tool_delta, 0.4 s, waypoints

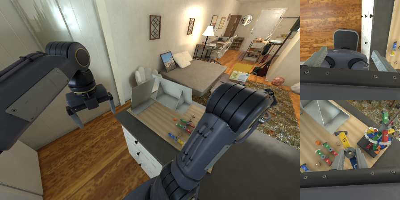R 446 422 463, -4 78 63, 100 0 7, 26. L -202 295 265, 0 100 0, 80 0 60, 110. Base. Camera 701, 0 62 78, 100 0 0

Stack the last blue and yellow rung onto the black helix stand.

R617611493477501527474 L500501500 B500500500
